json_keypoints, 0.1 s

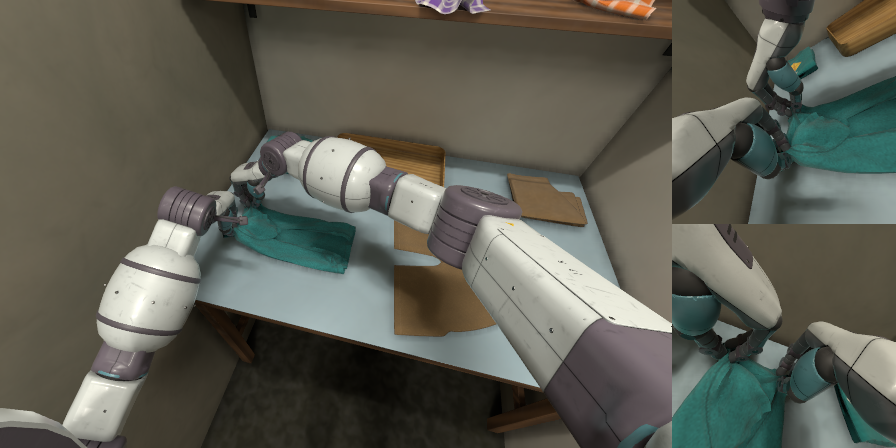R 723 302 867, 1 7 -100, 42 91 7, 0, tips 22 51 151, 31 69 154, 6 68 153. L 619 339 869, 4 7 -100, -98 -17 -5, 0, tips 22 -50 152, 30 -70 154, 6 -66 152. Base. Camera 123 6 1529, 63 5 -78, 8 -100 0
{"right": {"points": [720.9, 293.9, 986.6, 718.3, 293.0, 866.3, 726.7, 311.1, 867.6], "thumb": [22.0, 50.6, 151.2], "index": [30.5, 69.0, 153.9], "middle": [5.9, 67.9, 152.9]}, "left": {"points": [613.8, 330.3, 988.4, 609.1, 337.2, 868.2, 628.8, 340.7, 869.3], "thumb": [21.9, -49.6, 151.8], "index": [29.9, -69.8, 154.3], "middle": [5.7, -66.1, 152.4]}, "base": [0.0, 0.0, 0.000]}

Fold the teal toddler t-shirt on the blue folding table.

{"right": {"points": [719.3, 288.2, 993.3, 717.6, 289.0, 872.9, 726.0, 307.1, 874.6], "thumb": [24.0, 67.1, 145.2], "index": [29.5, 56.5, 148.9], "middle": [5.9, 63.4, 151.4]}, "left": {"points": [613.9, 323.5, 995.6, 609.1, 332.1, 875.6, 628.8, 335.6, 876.7], "thumb": [23.9, -68.1, 144.8], "index": [28.9, -56.3, 149.3], "middle": [5.8, -63.7, 151.5]}, "base": [-0.1, 0.0, 0.000]}
